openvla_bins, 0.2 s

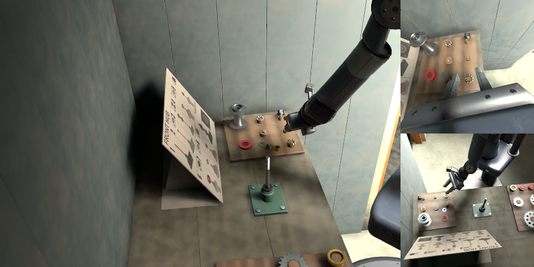R 303 -23 1331, -9 20 97, 97 -22 14, 40. Camera 1727, -9 -78 -62

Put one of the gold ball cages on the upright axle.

128 133 132 128 128 128 94
